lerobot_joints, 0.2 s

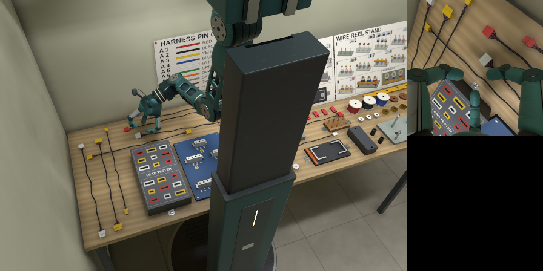R joints -12 4 75 68 -79 82, 375 232 853, -2 45 -89, 8 -89 -45, 43, tips 0 -30 137, 26 15 137, -26 15 137. Torso joints 812. Base. Camera -635 385 1924, 61 -26 -75, -37 -93 2
{"j1.pos": -12.1, "j2.pos": 4.5, "j3.pos": 75.2, "j4.pos": 68.0, "j5.pos": -78.7, "j6.pos": 82.4, "grip.pos": 29, "thumb_x.pos": 0.0, "thumb_y.pos": -30.2, "thumb_z.pos": 136.5, "index_x.pos": 25.6, "index_y.pos": 14.8, "index_z.pos": 136.7, "middle_x.pos": -25.6, "middle_y.pos": 14.8, "middle_z.pos": 136.7, "t1.pos": 812.2, "forward.pos": 0.0, "left.pos": 0.0, "turn_left.pos": 0.0}

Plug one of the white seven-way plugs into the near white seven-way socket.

{"j1.pos": -11.1, "j2.pos": 6.0, "j3.pos": 69.0, "j4.pos": 69.6, "j5.pos": -75.2, "j6.pos": 79.7, "grip.pos": 29, "thumb_x.pos": 0.0, "thumb_y.pos": -30.2, "thumb_z.pos": 136.5, "index_x.pos": 26.0, "index_y.pos": 14.6, "index_z.pos": 136.8, "middle_x.pos": -26.0, "middle_y.pos": 14.6, "middle_z.pos": 136.8, "t1.pos": 812.3, "forward.pos": 0.0, "left.pos": 0.0, "turn_left.pos": 0.0}
